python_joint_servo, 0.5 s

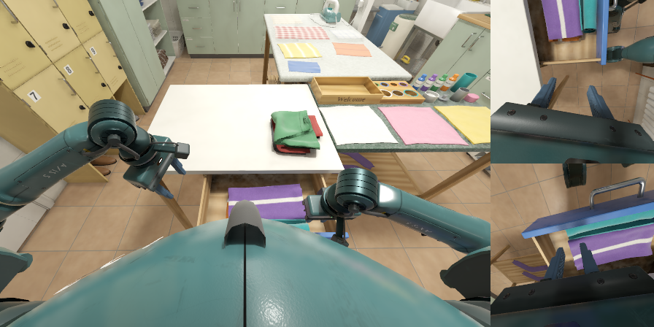R joints 26 54 -54 138 -135 97 67, 296 -197 850, 13 0 -99, -1 100 0, 30. L joints 43 52 -46 131 -110 100 138, 354 182 943, 9 -15 -98, -95 29 -13, 60. Torso joints 415. Base. Head 0 52. Camera 106 0 1336, 62 0 -78, 0 -100 0
right.servo_j([0.446, 0.938, -0.943, 2.407, -2.360, 1.691, 1.174])
right.gripper.move(0.030)
left.servo_j([0.754, 0.900, -0.808, 2.294, -1.922, 1.751, 2.405])
left.gripper.move(0.060)
torso.move(0.415)
base.move(0.000, 0.000, 0.000)
head.move(-0.001, 0.901)

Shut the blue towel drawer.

right.servo_j([0.449, 0.935, -0.943, 2.399, -2.357, 1.689, 1.169])
left.servo_j([0.754, 0.898, -0.810, 2.286, -1.927, 1.748, 2.398])
base.move(-0.088, 0.000, 0.000)
